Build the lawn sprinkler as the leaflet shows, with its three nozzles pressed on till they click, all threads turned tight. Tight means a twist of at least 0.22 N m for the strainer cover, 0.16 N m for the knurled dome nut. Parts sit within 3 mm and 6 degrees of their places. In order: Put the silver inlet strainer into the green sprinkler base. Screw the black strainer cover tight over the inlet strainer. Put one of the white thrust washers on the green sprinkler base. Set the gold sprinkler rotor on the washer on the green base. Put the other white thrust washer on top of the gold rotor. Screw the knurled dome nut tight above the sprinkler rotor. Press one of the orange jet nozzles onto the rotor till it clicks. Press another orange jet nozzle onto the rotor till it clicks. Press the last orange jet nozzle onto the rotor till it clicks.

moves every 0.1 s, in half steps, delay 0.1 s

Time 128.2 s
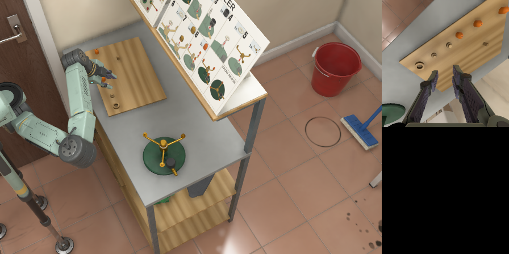C558 R421873533535589529502468595032e415827426

R448528569470406478500
R450538570472410479500
R466544553479432484500
R482540531487458490500
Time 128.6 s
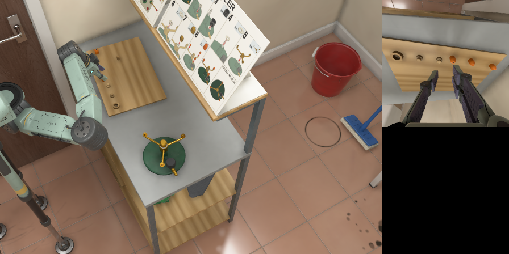C558 R411879547529591531439493579032e423824443

R494526513495480496500
R498510504
hold
hold
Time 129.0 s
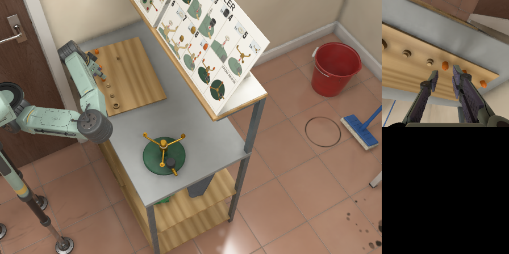C558 R408884551527591531424500565032e426826448

R505516504
R509532509
R512538512e510524511
R510532511
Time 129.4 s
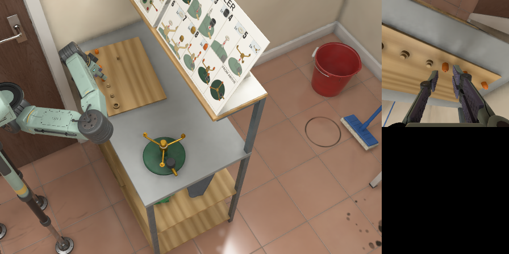C558 R409887552527591531425500566032e426827449

R506520507
hold
hold
R500500500500500500468
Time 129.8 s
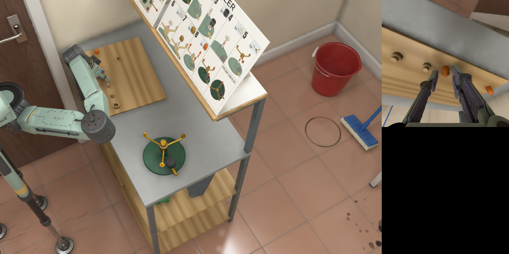C558 R411892553527591531425500566032e428830450

hold
hold
hold
hold
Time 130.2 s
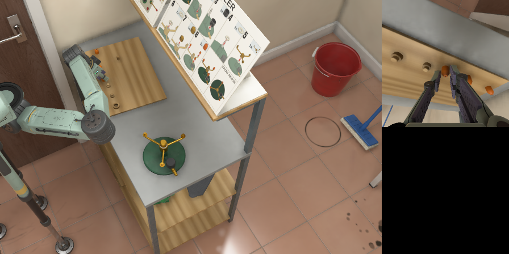C558 R411892553527591531425500566021e428830450

hold
hold
hold
R505482493
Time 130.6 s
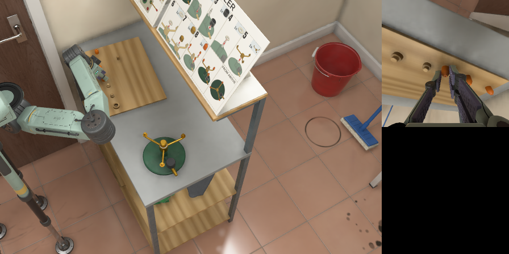C558 R411892553527591531425500566017e428830450

R510464483501504498500
R526452457501510498500
R543454432499516497500
R556460413499520497500
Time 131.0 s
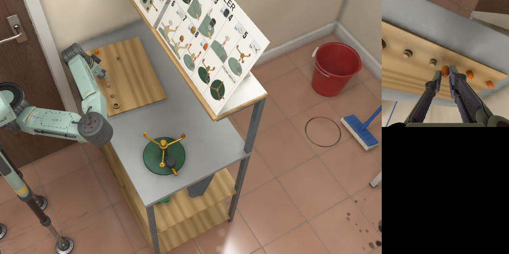C558 R413886549529591531427500568017e425827445

R559466406499524497500
R561472402500526496500
R560474404500528496500
R561476402500530496500
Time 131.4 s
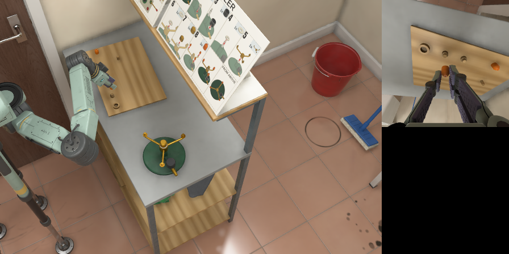C558 R423879533534590527436501577017e414827425

R562474400502532496500e438512429
R562476399502532496500e438514438
R562476400502532496500
R562476400501534498500
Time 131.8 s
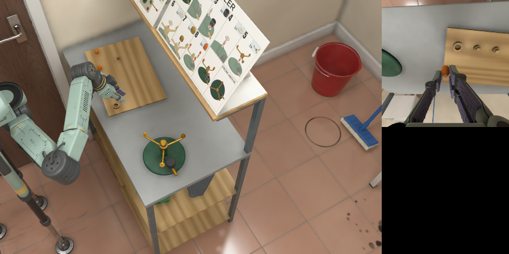C558 R437873511542589519456501590017e401829410

R562474400502534501500
R561476402502534501500
R562476400502534501500
R559476401501532503500
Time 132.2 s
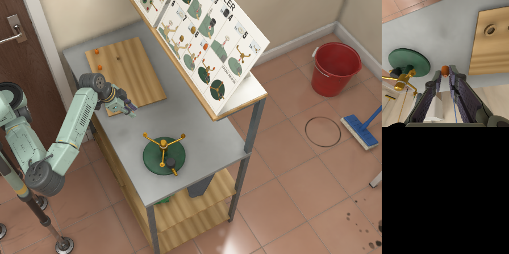C558 R448869493545589511476500597017e390830401

R560474400501532503500
R559476401498530504500
R561476402498530504500
R562478400498528504500
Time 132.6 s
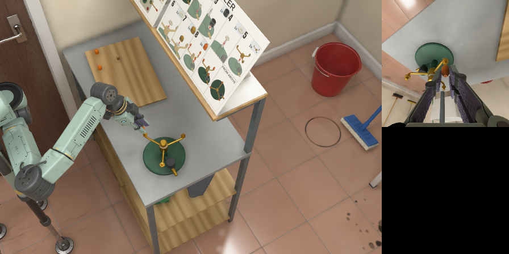C558 R462863470544590501501499600017e384830398

R560482400499526502500
R559494401499522502500
R555506411497518501500
R542522435497514501500
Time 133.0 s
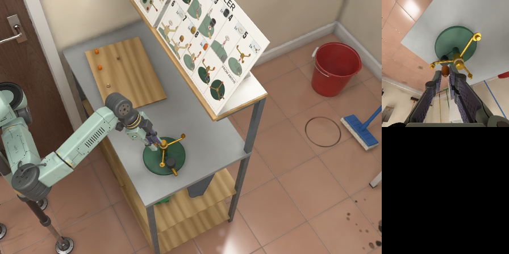C558 R474860449541591493519499598017e382828398

R524530465498508499500
R510522487
hold
hold
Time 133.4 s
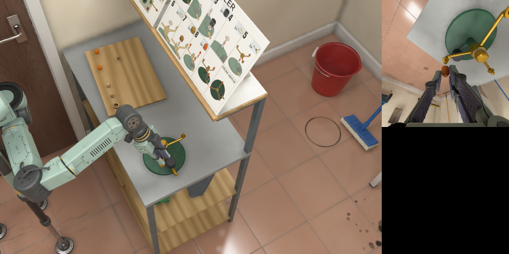C558 R480864440540591489526500597017e383830397

R499500502
R499504502
R499514502
R499524502
